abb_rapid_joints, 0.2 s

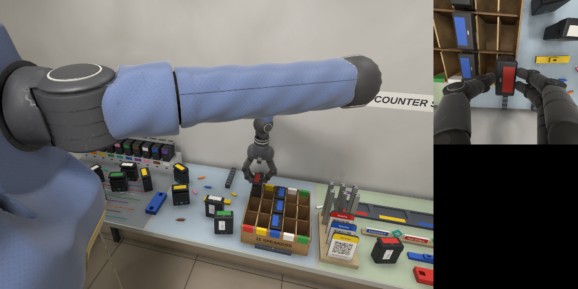R joints 93 75 -119 100 -63 -4 38, 607 -632 162, 0 1 -100, 23 97 1, 37, tips 0 -30 177, 15 29 178, -15 29 178. Torso joints 922. Base. Camera -378 -494 923, 86 4 -51, 4 -100 -1
MoveAbsJ [92.7,74.9,-119.4,100.4,-63.2,-4.0,37.8], vmax, fine, tool0;
g_MoveTo 37.1;
Set_thumb [0.0,-30.4,176.5];
Set_index [15.2,29.1,178.5];
Set_middle [-15.2,29.3,177.9];
Set_torso [921.7];
Set_base [0.0,0.0,0.0];

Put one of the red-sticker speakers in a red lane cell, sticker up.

MoveAbsJ [91.2,73.6,-121.5,99.0,-59.3,-4.4,37.6], vmax, fine, tool0;
g_MoveTo 22.4;
Set_thumb [0.0,-18.9,173.5];
Set_index [15.2,19.3,176.1];
Set_middle [-15.2,20.5,175.8];
